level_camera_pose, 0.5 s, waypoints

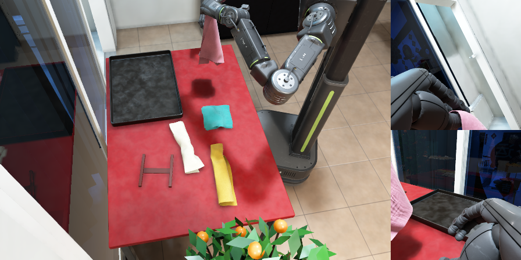R 73 971 1346, 8 76 -65, -93 -17 -32, 30, tips 13 18 104, 20 61 105, 6 61 105, -8 34 56, -18 33 50. L 53 739 1127, -24 77 59, 66 57 -48, 0, tips 11 -34 105, 21 -41 105, 3 -40 106, -8 -36 47, -18 -35 43. Base. Camera 1161, 1 81 59, 100 -1 0
R518743587508576435407483468030t500500500i500500500m500500500r500500500l500500500 L513685532476577559566557452000t500500500i500500500m500500500r500500500l500500500 B500500500

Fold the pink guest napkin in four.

R518743587508576435407483468031m500500501 Lt502486495i498505498m501507497l500501501
